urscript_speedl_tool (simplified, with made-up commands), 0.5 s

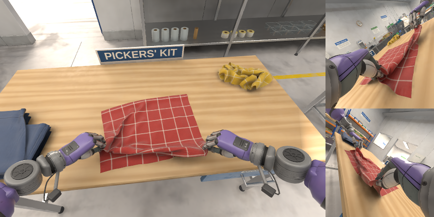R 160 508 223, -41 86 29, -71 -50 50, 0, tips 15 44 124, 22 56 127, 5 44 122, -12 47 122. L -220 535 237, 33 86 38, -55 51 -67, 0, tips 14 -45 125, 22 -53 126, 4 -49 125, -13 -47 122. Base. Head -5 52. Camera 1384, 0 79 62, 100 0 0

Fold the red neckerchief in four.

right: speedl(in_tool([0.004, -0.005, 0.003, 0.00, 0.00, 0.00]), a=5)
right: rq_move(255)
right: set_thumb([0.000, 0.000, 0.000])
right: set_index([0.000, 0.000, 0.000])
right: set_middle([0.000, 0.000, 0.000])
right: set_ring([0.000, 0.000, 0.000])
left: speedl(in_tool([0.002, 0.004, 0.000, -0.01, -0.02, 0.01]), a=5)
left: rq_move(255)
left: set_thumb([0.000, 0.000, 0.000])
left: set_index([-0.001, -0.002, 0.001])
left: set_middle([0.000, 0.000, 0.000])
left: set_ring([0.000, 0.000, 0.000])
set_base([0.000, 0.000, 0.000])
set_head([0.00, 0.00])
